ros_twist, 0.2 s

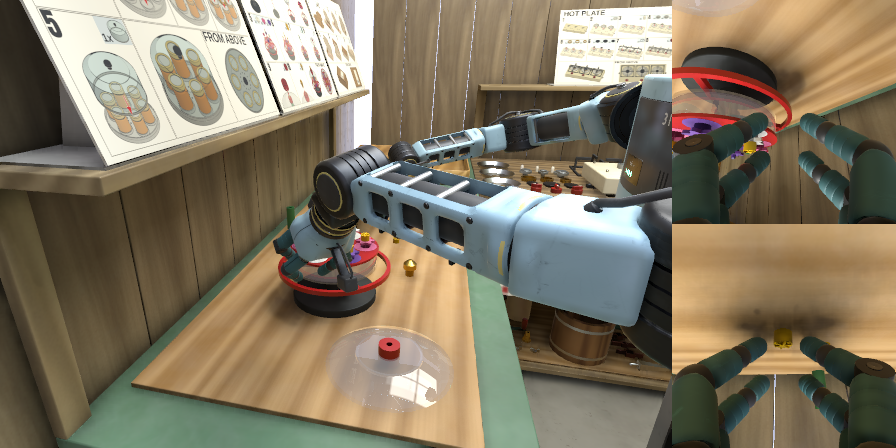R 660 -359 40, 67 -1 -74, 1 100 0, 25, tips 18 -21 131, 19 21 131, -19 21 131, -19 -20 131. L 609 151 146, 43 -52 -74, 77 64 0, 24, tips 18 20 131, 19 -20 131, -19 -20 131, -19 21 131. Base. Camera 426 691 427, 23 -90 -36, -97 -24 -1

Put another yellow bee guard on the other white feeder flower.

right_twist: {linear: {x: 0.009, y: -0.005, z: -0.008}, angular: {x: 0.00, y: 0.00, z: 0.00}}
right_gripper: {position: 0.025}
right_thumb: {thumb_x: 0.000, thumb_y: 0.000, thumb_z: 0.000}
right_index: {index_x: 0.000, index_y: 0.000, index_z: 0.000}
right_middle: {middle_x: 0.000, middle_y: 0.000, middle_z: 0.000}
right_ring: {ring_x: 0.000, ring_y: 0.000, ring_z: 0.000}
left_twist: {linear: {x: 0.000, y: 0.000, z: 0.000}, angular: {x: 0.00, y: 0.00, z: 0.00}}
left_gripper: {position: 0.024}
left_thumb: {thumb_x: 0.000, thumb_y: 0.000, thumb_z: 0.000}
left_index: {index_x: 0.000, index_y: 0.000, index_z: 0.000}
left_middle: {middle_x: 0.000, middle_y: 0.000, middle_z: 0.000}
left_ring: {ring_x: 0.000, ring_y: 0.000, ring_z: 0.000}
cmd_vel: {linear: {x: 0.000, y: 0.000}, angular: {z: 0.00}}
